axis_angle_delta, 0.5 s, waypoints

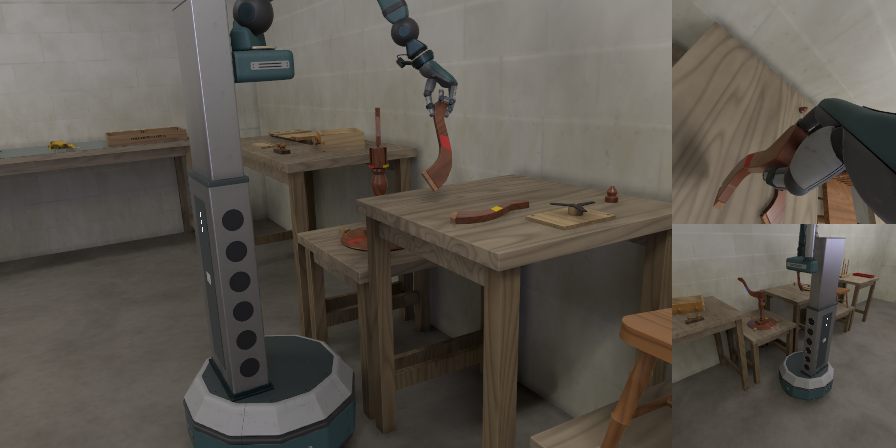R 465 -324 1052, -17 -12 -98, 91 -39 -12, 14, tips 16 26 124, 16 64 125, 7 45 64. Base. Camera -468 -1550 1154, 42 87 -26, 89 -45 -6

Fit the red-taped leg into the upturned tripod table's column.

position: -0.2 10.2 1.1; rotation: -0.11 0.37 0.92 30.8; gripper: 0.0; thumb: 0.2 2.0 -0.5; index: 0.3 -1.8 -0.6; middle: 0.0 0.0 -0.1
base: 0.0 0.0 0.0
